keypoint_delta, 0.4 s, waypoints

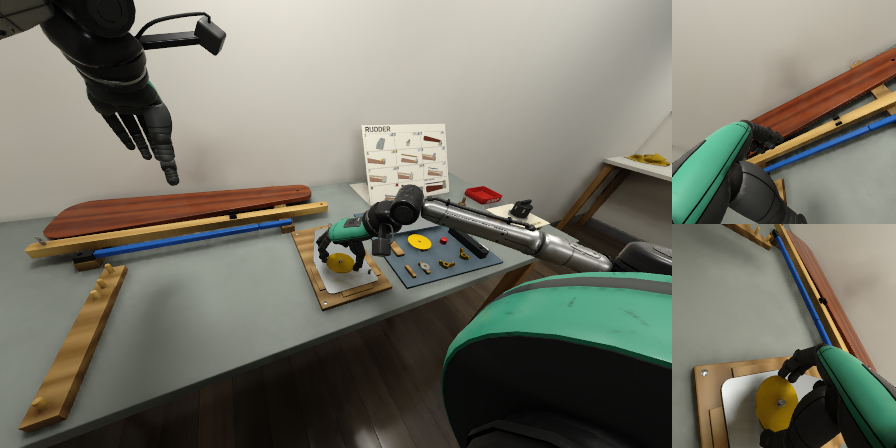R 39 387 386, 0 100 8, -93 -3 37, 64, tips 15 7 124, 24 84 125, 7 87 125, -9 41 65, -22 39 59. L -264 155 356, 0 100 0, 57 0 -82, 96, tips 15 12 123, 21 -106 124, 4 -106 125, -13 -107 122, -28 -104 102. Base. Head -35 30. Camera 447, 4 58 81, 100 -7 0

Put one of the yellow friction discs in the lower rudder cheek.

R500512498497499505506500502t500501500i500498500m500500500r500500500l500500500 L500500500
